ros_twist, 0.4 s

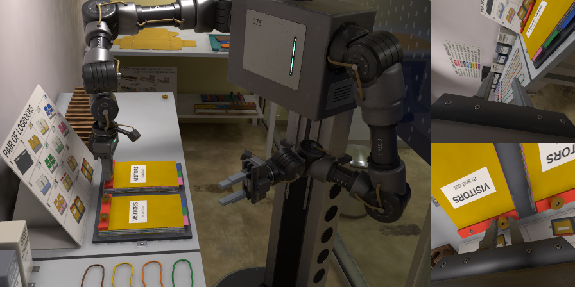R 513 -223 908, 0 0 -100, 62 78 0, 24. L 366 113 969, 99 -6 -10, -10 1 -100, 40. Base. Camera 1024 861 1616, -57 -68 -46, -78 62 5

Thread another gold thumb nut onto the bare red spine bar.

right_twist: {linear: {x: 0.000, y: -0.002, z: -0.007}, angular: {x: 0.00, y: 0.00, z: 0.00}}
right_gripper: {position: 0.012}
left_twist: {linear: {x: 0.000, y: 0.000, z: 0.000}, angular: {x: 0.00, y: 0.00, z: 0.00}}
left_gripper: {position: 0.040}
cmd_vel: {linear: {x: 0.000, y: 0.000}, angular: {z: 0.000}}
